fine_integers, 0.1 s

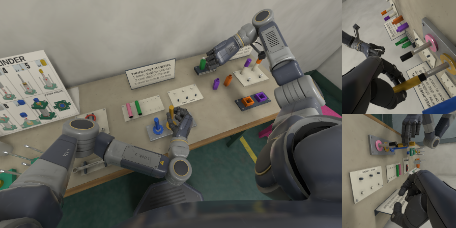R 577 -320 176, 50 38 -78, -61 79 0, 6, tips 17 32 106, 18 62 108, 6 43 74, -10 40 66, -21 39 60. L 394 -100 132, 93 31 -20, -32 95 -1, 14, tips 14 -32 124, 23 -61 126, 7 -61 125, -10 -43 56, -22 -42 51. Base. Head -14 59. Camera 100 -19 635, 50 -13 -86, -25 -97 0
57703,-32012,17612,-8028,23514,2803,587,1742,3204,10634,1810,6246,10756,635,4336,7394,-1033,4027,6631,-2132,3886,5979,39383,-10041,13153,-2936,17506,2317,1365,1407,-3249,12391,2342,-6095,12590,654,-6134,12525,-982,-4316,5590,-2198,-4229,5084,0,0,0,-2528,10268

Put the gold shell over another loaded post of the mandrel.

57702,-32003,17607,-8033,23517,2797,570,1745,3162,10697,1854,6154,10756,631,4382,7345,-1043,4032,6638,-2098,3887,5986,39396,-10070,11219,-2925,17513,2323,52,1578,-5239,11694,2215,-4839,12172,605,-5300,12191,-998,-4300,5579,-2164,-4230,5074,-6,-13,0,-2509,10261
